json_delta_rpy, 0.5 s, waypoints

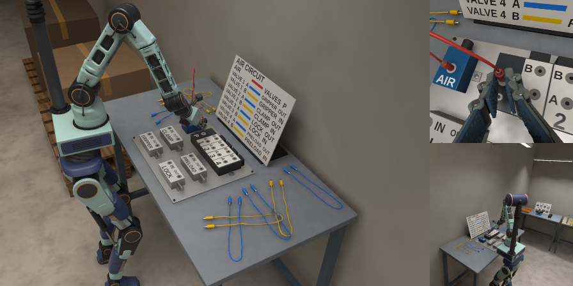R 482 -112 103, 52 37 -77, 58 -81 0, 13. Base. Camera -38 -1526 1161, 30 73 -61, 93 -38 1

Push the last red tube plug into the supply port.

{"arm": {"position": {"x": 0.2, "y": 3.2, "z": 0.0}, "rotation": {"roll": 0.1, "pitch": 0.1, "yaw": 0.3}, "grip": 0.00}}
